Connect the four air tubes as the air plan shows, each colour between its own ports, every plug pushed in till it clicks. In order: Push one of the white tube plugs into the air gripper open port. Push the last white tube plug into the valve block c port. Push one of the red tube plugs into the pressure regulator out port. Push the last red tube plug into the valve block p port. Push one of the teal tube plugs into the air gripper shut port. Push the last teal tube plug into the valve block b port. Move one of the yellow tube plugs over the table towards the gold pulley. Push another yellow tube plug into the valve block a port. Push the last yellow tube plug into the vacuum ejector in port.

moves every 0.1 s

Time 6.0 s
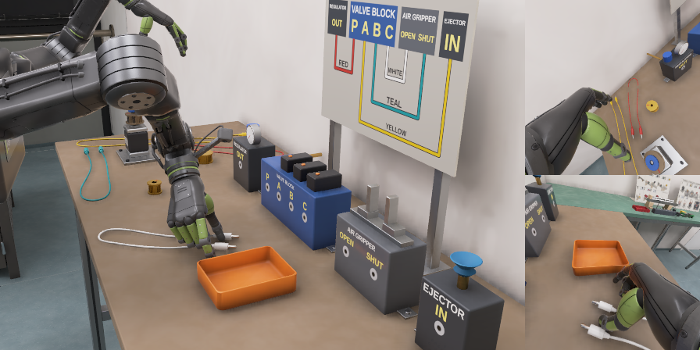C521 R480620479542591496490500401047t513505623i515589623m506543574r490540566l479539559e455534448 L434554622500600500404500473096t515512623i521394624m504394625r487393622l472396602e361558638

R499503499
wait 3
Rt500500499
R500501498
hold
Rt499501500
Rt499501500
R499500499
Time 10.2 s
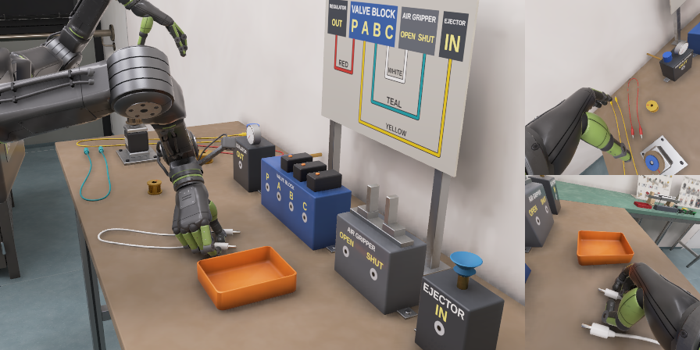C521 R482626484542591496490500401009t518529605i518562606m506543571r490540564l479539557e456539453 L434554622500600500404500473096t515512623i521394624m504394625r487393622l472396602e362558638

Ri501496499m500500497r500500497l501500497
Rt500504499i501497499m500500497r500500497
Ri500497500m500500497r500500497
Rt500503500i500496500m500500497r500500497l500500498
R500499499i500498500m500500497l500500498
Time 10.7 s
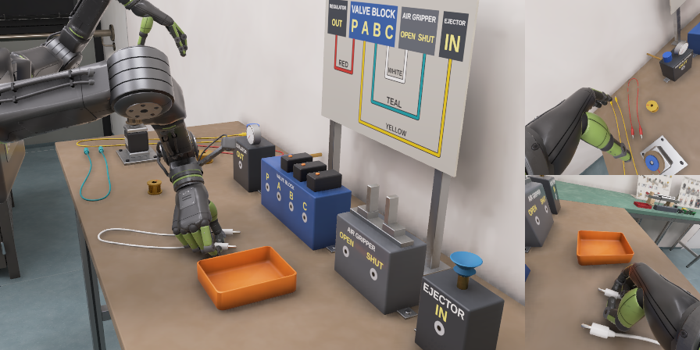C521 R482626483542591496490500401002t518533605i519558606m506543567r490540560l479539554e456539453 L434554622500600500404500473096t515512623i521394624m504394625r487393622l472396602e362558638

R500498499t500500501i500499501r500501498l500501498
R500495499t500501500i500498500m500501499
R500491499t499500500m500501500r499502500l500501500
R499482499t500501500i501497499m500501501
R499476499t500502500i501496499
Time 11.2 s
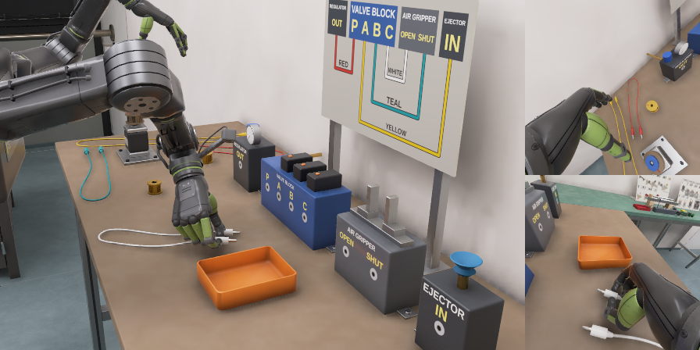C521 R482620484542591496490500401003t518533606i519558607m506544566r490541559l479540553e455536452 L434554622500600500404500473096t515512623i521394624m504394625r487393622l472396602e362558638

R499476499l500500501
R500480499
R500488499
hold
hold
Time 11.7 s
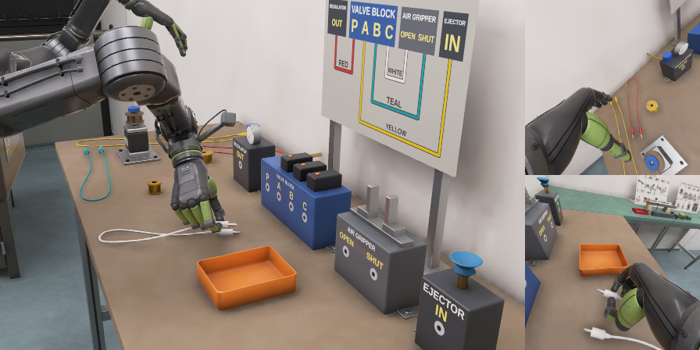C521 R482613484542591496490500401003t518533607i519557608m506544566r490542559l478540554e454531450 L434554622500600500404500473096t515512623i521394624m504394625r487393622l472396602e362558638

R498492495500498500500t500504498i500496498m500500501r500500501
R496483490500496500500t501506497i501494497m500500499r500500499l501500499
R494473482500492501500m500500498r500501498l500501498
R492467474500488501500t500506497i501493496
R489471461500484501500t500507497i501492496m500500498r500501498e477479447
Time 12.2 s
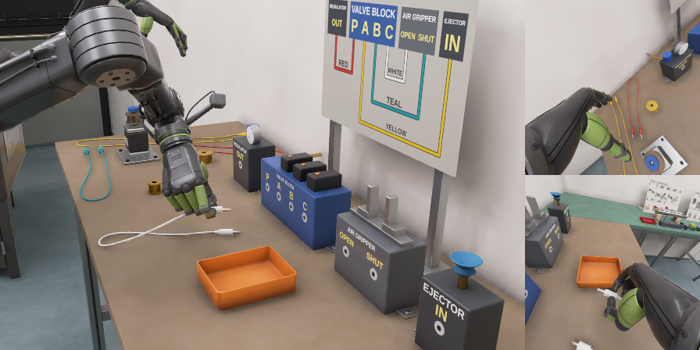C521 R479601475542591502505500400002t518534606i518557608m506544564r490542557l478541552e449524439 L434554622500600500404500473096t515512623i521394624m504394625r487393622l472396602e362558638

R487481449499480502500t500509496i501491495
R495491445500479502500t500510495i502490494l500500499e467513419
R509497448500481502500t500511494i502489493e466537419
R529500459499487501500t501513493i503488492m500501499e476542445
R545502473499494500500t501514493i503486492r500501499e491534474
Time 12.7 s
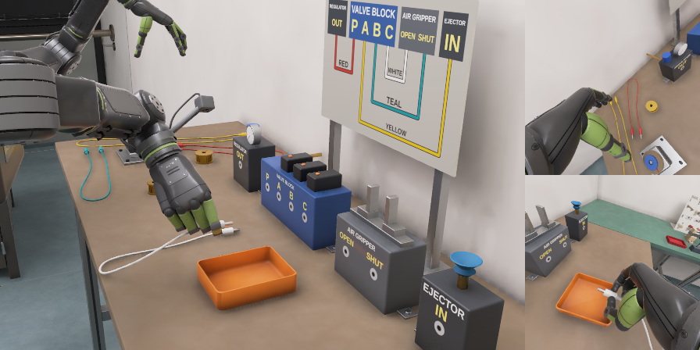C521 R485598450536592515536501407002t518534606i518557608m506545563r490543556l478541551e433533401 L434553622500600500404500473096t515512623i521394624m504394625r487393622l472396602e362558638

R550507483i503486491e503522494
R547513487500499499500e508518502
R538521490500499499500e510517505
R528527492e511513508
R524526497
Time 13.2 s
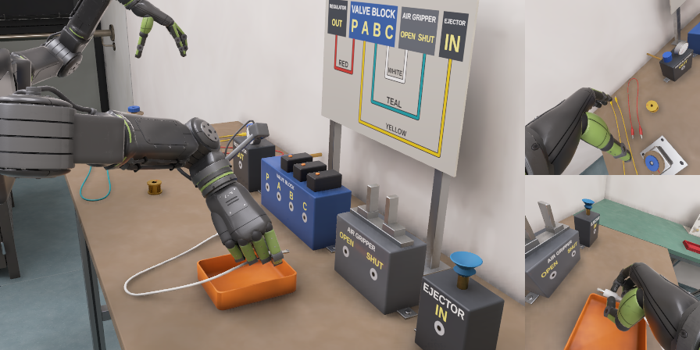C521 R506609444536592515538500408002t518534606i519557608m506545563r490543556l478541551e436543400 L434554622500600500404500473096t515512623i521394624m504394625r487393622l472396602e362558638

R522520502
R519511505
R515503506
R508499505t500512494i502488492
Rt500507497i501491495l501501500
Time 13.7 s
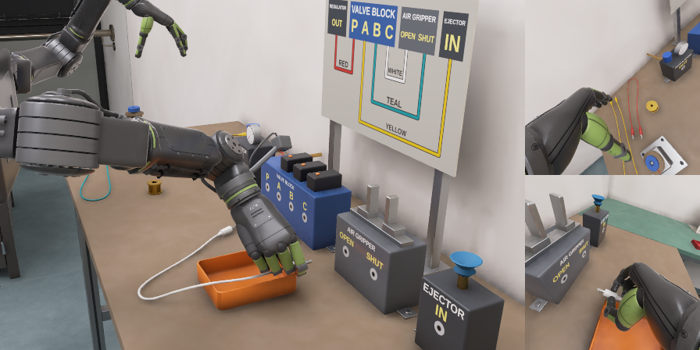C521 R514613446536592515538500407002t518534606i519557608m506545562r490543556l478541551e442545406 L434554622500600500404500473096t515512623i521394624m504394625r487393622l472396602e362558638

Rt500506497i501493495
hold
hold
hold
hold
hold
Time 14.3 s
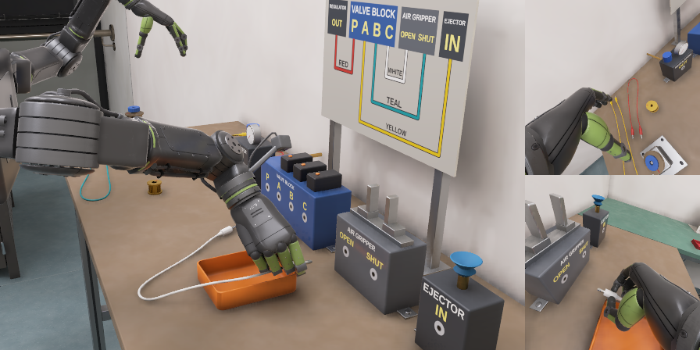C521 R514613446536592515538500407002t518534606i519557608m506545562r490543556l478542551e442545407 L434554622500600500404500473096t515512623i521394624m504394625r487393622l472396602e362558638

R499498500
hold
hold
hold
R506499503500498500500
R513499506499496501500
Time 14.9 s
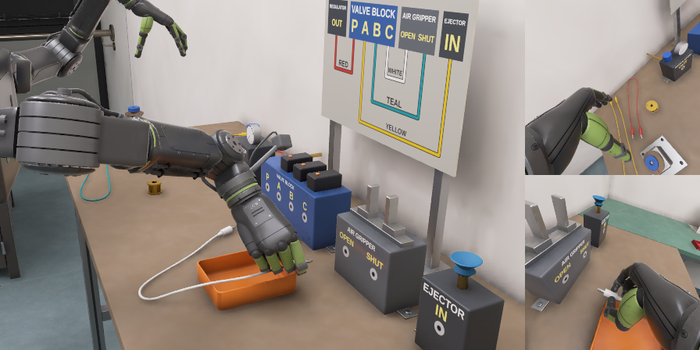C521 R515613447536592515539500408002t518534606i519557608m506545562r490543556l478542551e442545407 L434554622500600500404500473096t515512623i521394624m504394625r487393622l472396602e362558638

R517499508499496501500
R518499508500496500500
R517499508500497500500
R515498507
R514498506
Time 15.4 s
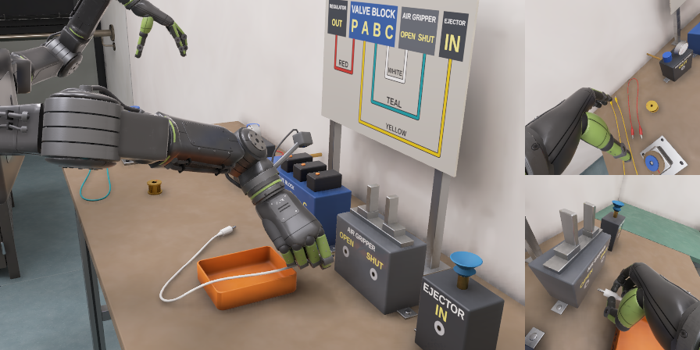C521 R525613451534593516544500410002t518534606i519557608m506545562r490543556l478542551e447545414 L434554622500600500404500473096t515512623i521394624m504394625r487393622l472396602e362558638

R512499505
R510499504
R508499503
R507498503
R506498503
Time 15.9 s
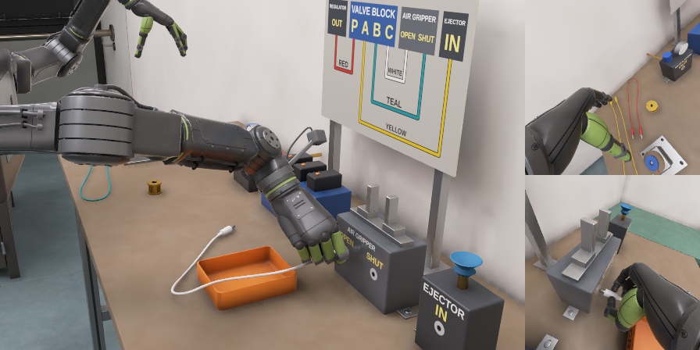C521 R531613454534593516544500410002t518534606i519557608m506545562r490543556l478542551e450546419 L434554622500600500404500473096t515512623i521394624m504394625r487393622l472396602e362558638

R504498502i502492495
Rt501507497i502490494
Rt501509496i502489493
Rt501510495i502488492
Rt501512495i503487492
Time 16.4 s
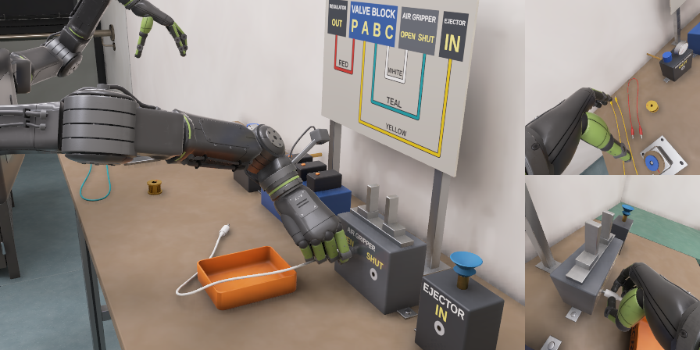C521 R532613454534593516544500410002t517534606i518557607m506545562r490543556l478542551e450546420 L434554622500600500404500473096t515512623i521394624m504394625r487393622l472396602e362558638

Rt501513494i503486491
hold
hold
Rt502516492i504484489
R500499500t503521488i505480485
R502499502t503522487i505479484
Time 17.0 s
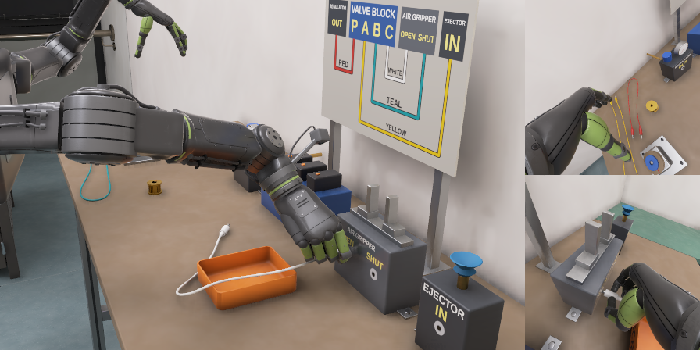C521 R532613454534593516544500410002t517534606i518557608m506545562r490543556l478542551e450546420 L434554622500600500404500473096t515512623i521394624m504394625r487393622l472396602e362558638

R505499503
R507498504
R508497506i505478483
R507497507
R505496507
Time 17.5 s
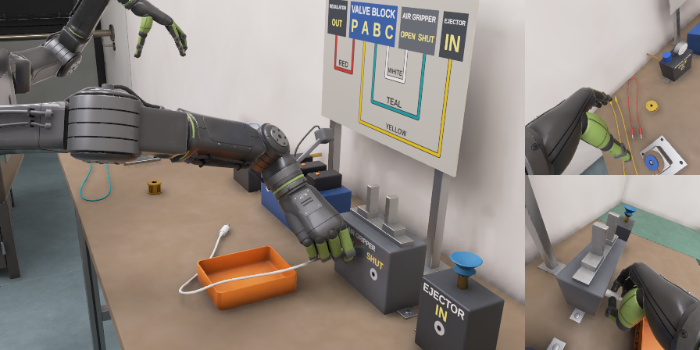C521 R533613455534593516543499410002t516535606i518557608m506545562r490543556l478542551e451547423 L434554622500600500404500473096t515512623i521394624m504394625r487393622l472396602e362558638

R504496507
hold
hold
R501498502
R498499499
R496500497
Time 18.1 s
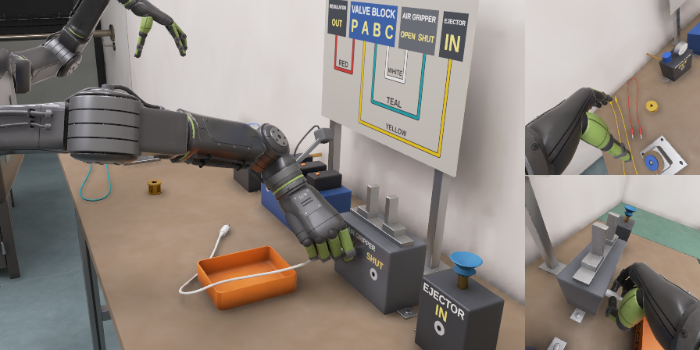C521 R533613456534593516544500410001t516535606i519557608m506545562r490543556l478542551e451547422 L434554622500600500404500473096t515512623i521394624m504394625r487393622l472396602e362558638

R496500497t504516492i504482487
R497500499t501506497i501493496
R498499500t499499500i500501500
Rt499497500i500503500
R498499499t499495500i500505500
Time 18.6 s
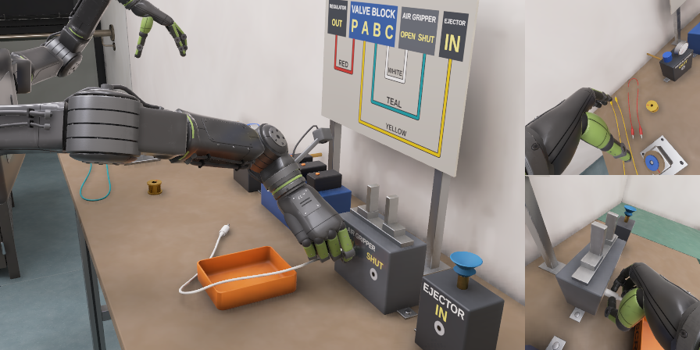C521 R533613455534593516544500410003t517534606i518558608m506545562r490543556l478542551e451547421 L434554622500600500404500473096t515512623i521394624m504394625r487393622l472396602e361558638

R495493497t499491500i499509499m500499505r500498503l500498503e498493498
R490484495t501494501i499508499m500498507r500499503l500499503
R486475493501499500500t501498500i499504499m500499508r500499505l501498506
R481472491501497501500m500499507r500499503l500499503
R471473487501491501500r500497504l501498504
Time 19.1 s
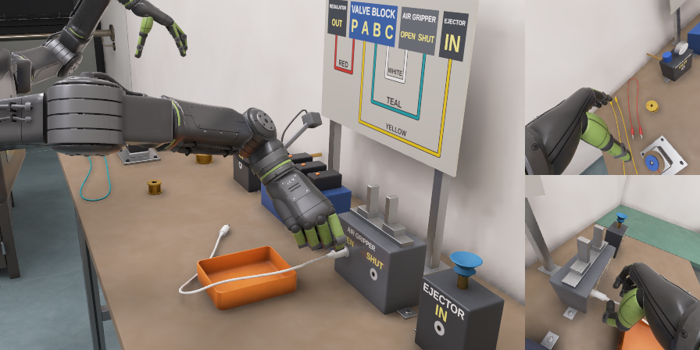C521 R527604453533593518546500411013t517527606i517567607m506544571r490542561l478540556e446541414 L434554622500600500404500473096t515512623i521394624m504394625r487393622l472396602e362558638

R460479487501485502500m500500503r500498504l501499503
R455488504502481501500r500499504
R455496526502478500500r500500502l500500502
R459500541501478499500r500500502
R463500547501479499500e499496500
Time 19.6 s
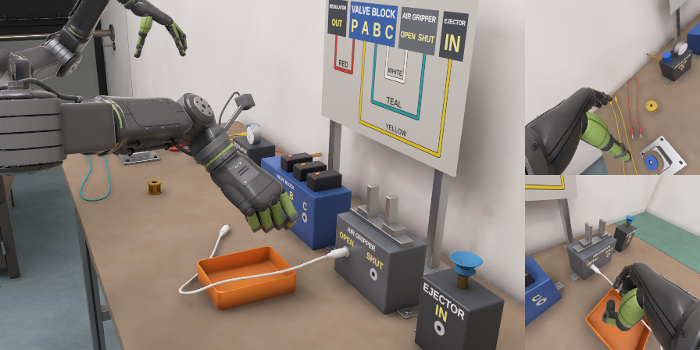C521 R504598460525592530574502432013t517528606i517567607m506544574r490540565l479539559e434541399 L434554622500600500404500473096t515512623i521394624m504394625r487393622l472396602e362558638

R465502548501479499500
R467504546501480499500
R469510542501482499500
R474515536501484499500
R478521529501487500500
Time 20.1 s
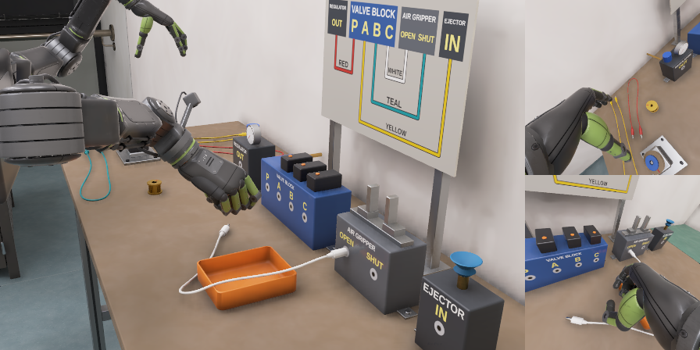C521 R487603485515591538593500462013t517528606i517567607m506544574r490540566l479539560e439541404 L434554622500600500404500473096t515512623i521394624m504394625r487393622l472396602e362558638

R481524524501489500500e512506514
R486521518501492499500
R491513512501495499500
R495507505
R497501501500499500500
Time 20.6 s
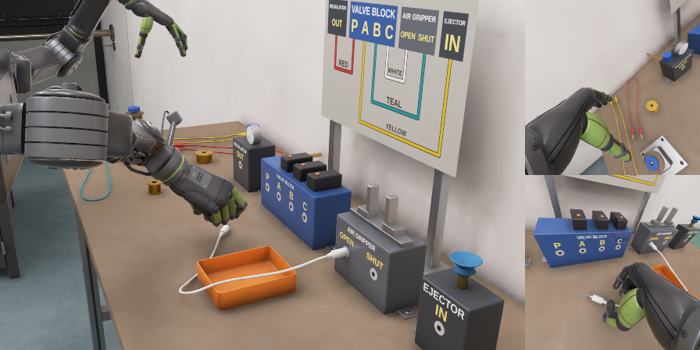C521 R481612494511591540597500474013t517528606i517567607m506544574r490540566l479539560e444544409 L434554622500600500404500473096t515512623i521394624m504394625r487393622l472396602e362558638

R499499499
hold
hold
hold
R501504505
R503510511501501500500
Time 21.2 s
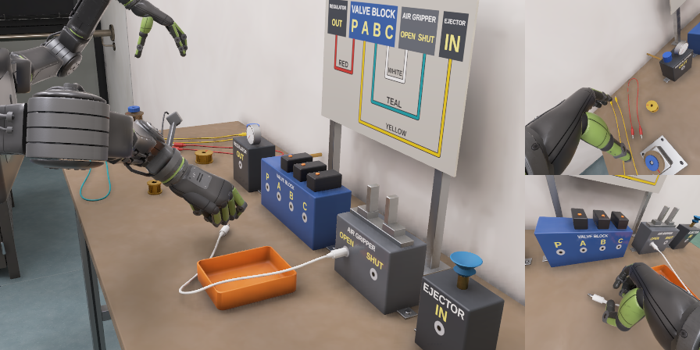C521 R481613495511591540597500474013t517528606i517567607m506544574r490540566l479539560e444544410 L434554622500600500404500473096t515512623i521394624m504394625r487393622l472396602e362558638

R503515514
R503518512
R501518508
R500516503
R499514500
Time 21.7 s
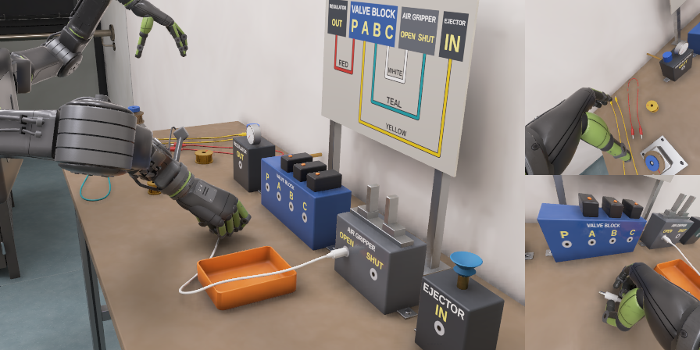C521 R482622500511591541596500474013t517528606i517567607m506544574r490540566l479539560e449550417 L434554622500600500404500473096t515512623i521394624m504394625r487393622l472396602e362558638

R499512499
R499507499
Ri500499501
Rt500504501i500496501
hold
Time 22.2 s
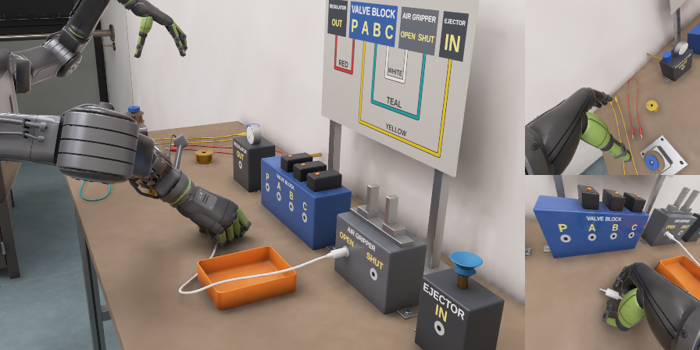C521 R482625501511590541596500474012t517528606i517566607m506544574r490540566l479539560e450552418 L434554622500600500404500473096t515512623i521394624m504394625r487393622l472396602e362558638

Ri500495501
Ri501495500
Rt500502500i501495500
Ri501495500
Rt499497500i500495500
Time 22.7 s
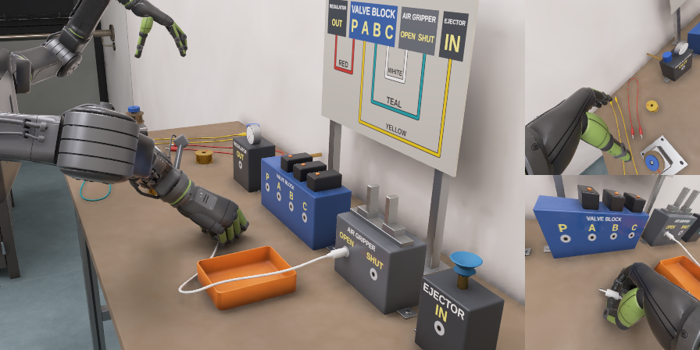C521 R483625501511591541596500474004t518532606i519559608m506544574r490540566l479539560e450552418 L434554622500600500404500473096t515512623i521394624m504394625r487393622l472396602e362558638

Rt500499500i500499500
R498501499t500503499i500497498m500500499r500501499l500500499
R498497499t500506499i501496498m500500497r500500497l501500497
R498492499t500506498i501495498
R499482499m500500497r500500497l501501497e498486499
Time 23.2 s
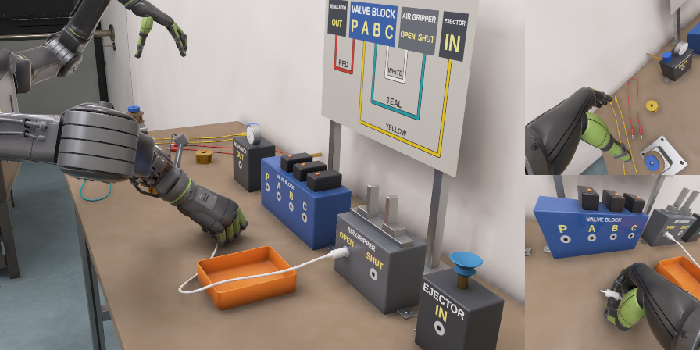C521 R482625500511591541596500474003t518533606i519558607m506544572r490540564l479539558e450551418 L434554622500600500404500473096t515512623i521394624m504394625r487393622l472396602e362558638

R499476499t500503499i500497499m500500497r500500497l501501497e497483498
R500476499t500502499i500498499m500500497r500500497
R500480499m500500497r500501497l500501498
R499488499
Rt500501499
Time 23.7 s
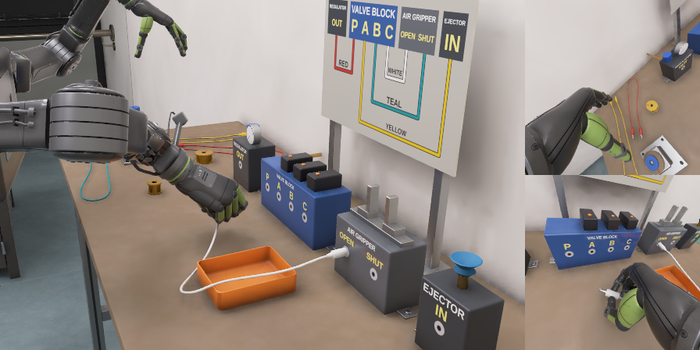C521 R482614501511591541597500474002t518534606i518559608m506544567r490541560l479540554e448544416 L434554622500600500404500473096t515512623i521394624m504394625r487393622l472396602e361558638

hold
hold
R501490497500503501500t500503498i501494497r500501499
R502480495500506501500t500505498i501493497m500501498l500500499
R504469493500510501500m500500497r500501498l500501498
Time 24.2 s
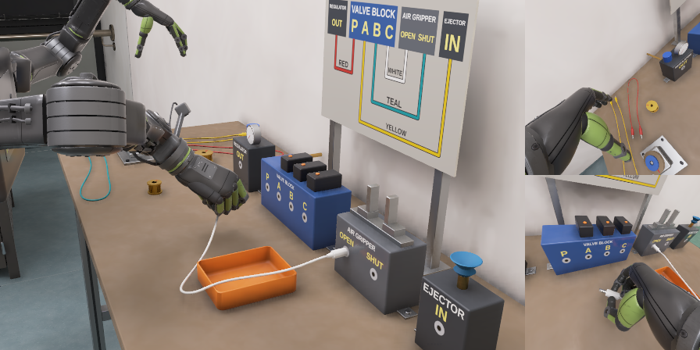C521 R483610500512591540595501470002t518534606i518558608m506544567r490541559l479541554e447542416 L434554622500600500404500473096t515512623i521394624m504394625r487393622l472396602e361558638

R507464490499514502500i501493497m500500497r499501498
R511471485499520503500t500506497i501493496m500501498
R513484481499524504500t501508496i502491495r499501498l500500499e501487511
R515494480499526503500t501509496i502490495m500501499
R515497480498527501500t501511495i502489494r500501499
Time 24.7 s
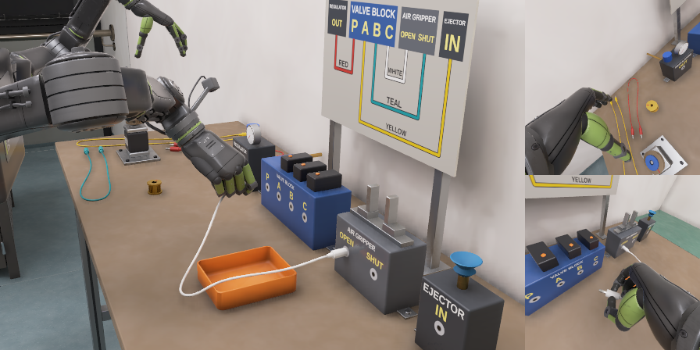C521 R491598490523592531573505432002t518534606i519557608m506545563r489543556l478541551e447535419 L434554622500600500404500473096t515512623i521394624m504394625r487393622l472396602e362558638

R514501480498527500500t501509496i502490495
R513506482498525499500t500506498i501494497
R511517484497522498500
R509528487497518498500
R510531492498512499500t501506497
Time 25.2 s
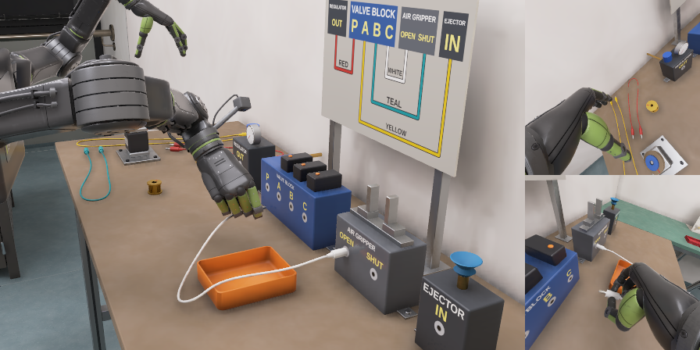C521 R498607482534593515540501408002t517534607i518557608m506545563r490543556l478541551e452539428 L434554622500600500404500473096t515512623i521394624m504394625r487393622l472396602e362558638

R512526498500507499500
R514515502500504499500
R514504504
R508499503
hold
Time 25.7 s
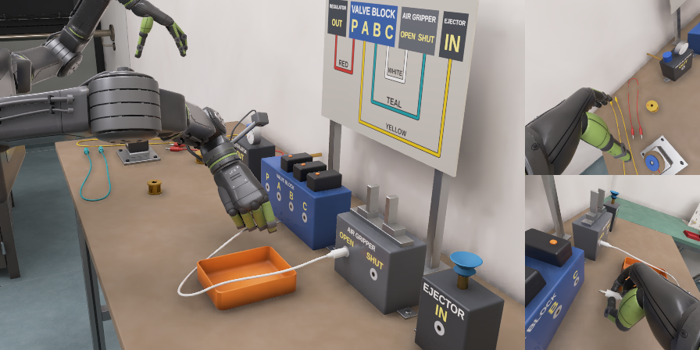C521 R504613483535593513535500406002t517534606i518557608m506545563r490543556l478541551e455543434 L434554622500600500404500473096t515512623i521394624m504394625r487393622l472396602e361558638

hold
hold
hold
hold
R506499501
R513499503500501500500
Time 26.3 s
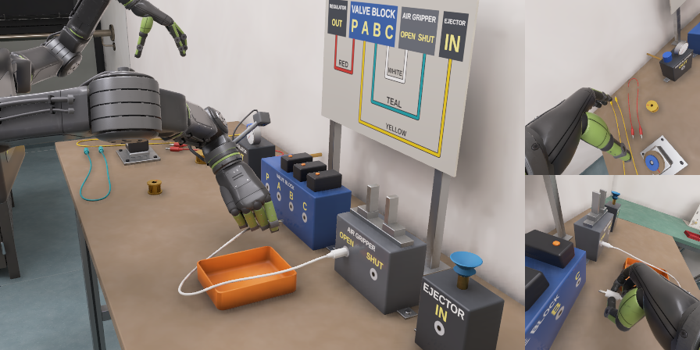C521 R506613483535593513535500406002t517534606i518557608m506545563r490543556l478541551e455543434 L434554622500600500404500473096t515512623i521394624m504394625r487393622l472396602e361558638

R516500504
R516500505500501500500
R514499505
R512498504
R510498504
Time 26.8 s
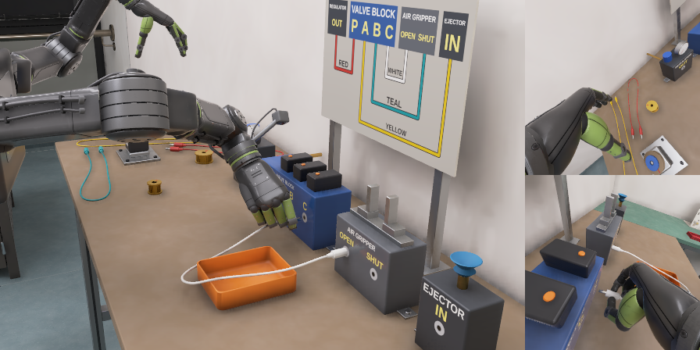C521 R514613486535593512534500406002t517534606i518557608m506545563r490543556l478541551e456545440 L434554622500600500404500473096t515512623i521394624m504394625r487393622l472396602e361558638

R508499503
R507499502
R506499502
R504499501
Rt502508496i501493496
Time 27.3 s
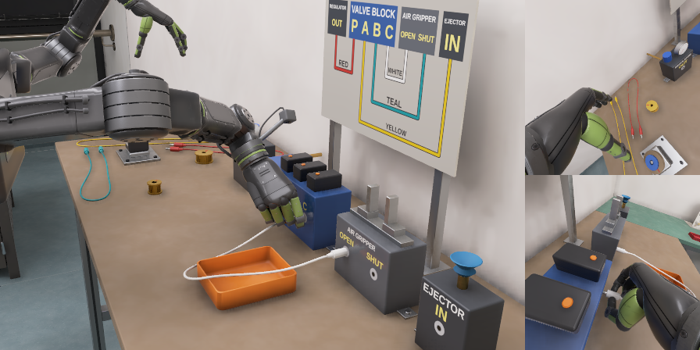C521 R517613488535593512534500406002t517534606i518557608m506545563r490543556l478541551e457546443 L434554622500600500404500473096t515512623i521394624m504394625r487393622l472396602e361558638

Rt502509495i502491495
Rt502510495i502490495
Rt503514493i503487493
Rt504520487i504481487
Rt504522486i505481486
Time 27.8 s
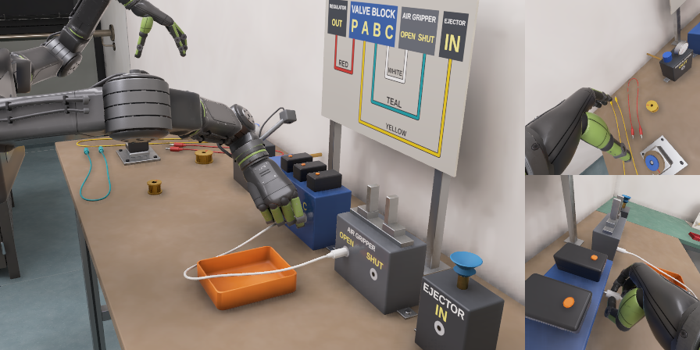C521 R517613488535593513534500406002t517534606i519556607m506545563r490543556l478541551e457546443 L434554622500600500404500473096t515512623i521394624m504394625r487393622l472396602e362558638

R502498500t504523485i505480486
R505498502
R507498503
R507497503501500499500
R508497504
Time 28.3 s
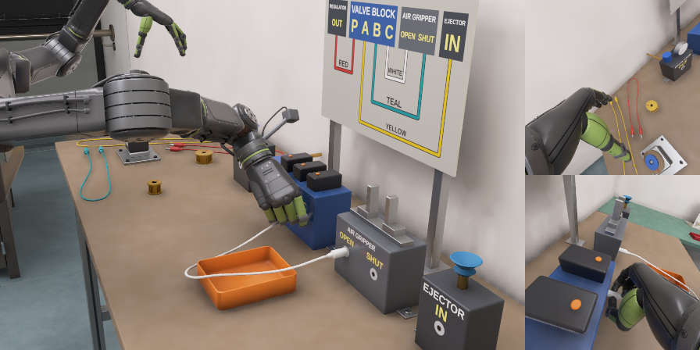C521 R519613489536593513534500406001t516535606i518557608m506545563r490543556l478541551e457546444 L434554622500600500404500473096t515512623i521394624m504394625r487393622l472396602e362558638

R507497505
R505496504
R505496503
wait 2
R501498501
R498499498e499495498
